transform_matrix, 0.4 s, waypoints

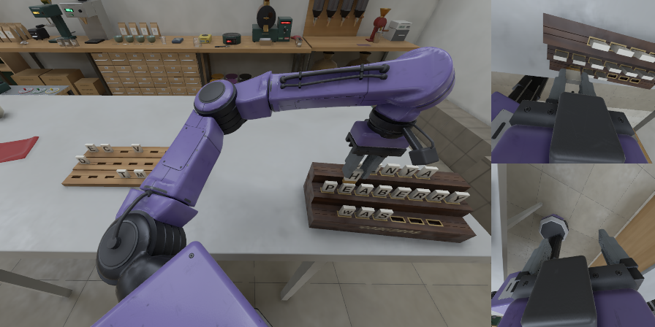R 431 -519 1386, 0 0 -100, -17 -99 0, 94. L 497 78 1231, -1 1 -100, 65 -76 -1, 29. Base. Head 45 46. Camera 107 57 1556, 49 49 -72, 71 -71 0
right matrix: 0.986 -0.168 0.001 0.431 -0.168 -0.986 0.000 -0.519 0.001 0.000 -1.000 1.386; gripper: 0.094
left matrix: 0.757 0.653 -0.009 0.497 0.653 -0.757 0.012 0.078 0.001 -0.015 -1.000 1.231; gripper: 0.029
base: 0.000 0.000 0.000
head: 0.788 0.803

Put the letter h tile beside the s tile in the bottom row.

right matrix: 0.986 -0.167 0.001 0.431 -0.167 -0.986 0.001 -0.519 0.000 -0.001 -1.000 1.386
left matrix: 0.763 0.647 0.004 0.543 0.647 -0.763 0.000 -0.026 0.003 0.002 -1.000 1.221; gripper: 0.014
head: 0.785 0.801
